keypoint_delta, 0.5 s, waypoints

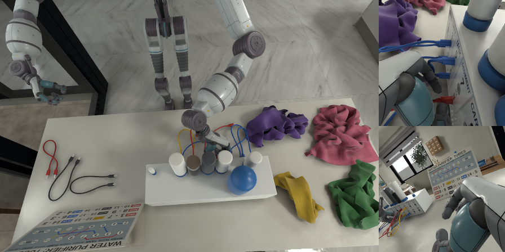R -658 790 556, 90 42 -5, 2 -17 -99, 11, tips 24 36 133, 26 81 135, 8 54 93. L 86 932 260, -5 81 -59, -94 -23 -24, 12, tips 25 -35 134, 26 -80 135, 9 -55 91. Base. Camera 970, -5 90 43, 100 5 0

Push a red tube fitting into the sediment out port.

R501499500500500500500500500t500500500i500501500m500500500 L503433574480497502492492487t500499499i499497500m500500502 B500500500
